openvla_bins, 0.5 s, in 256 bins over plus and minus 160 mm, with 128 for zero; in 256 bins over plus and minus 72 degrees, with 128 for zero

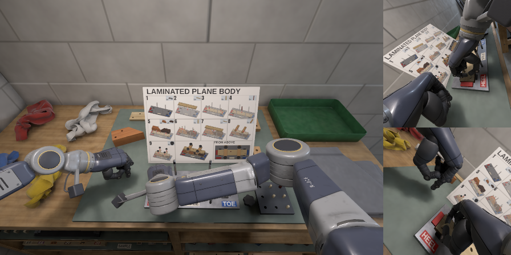R -117 206 625, -3 66 75, -27 -72 63, 0, tips 19 35 106, 20 53 108, 7 45 62, -10 43 56, -22 42 51. L -217 159 611, 16 64 75, -78 55 -30, 0, tips 21 -44 80, 17 -47 124, 6 -43 74, -10 -41 66, -22 -39 60. Base. Head 0 46. Camera 644, 0 -69 -72

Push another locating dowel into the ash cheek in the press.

128 123 123 128 128 128 0 128 128 128 128 128 128 128 128 128 128 128 128 128 128 128 128 128 128 128 128 128 0 128 128 128 128 128 128 128 128 128 128 128 128 128 128 128 128 128 128 128 128
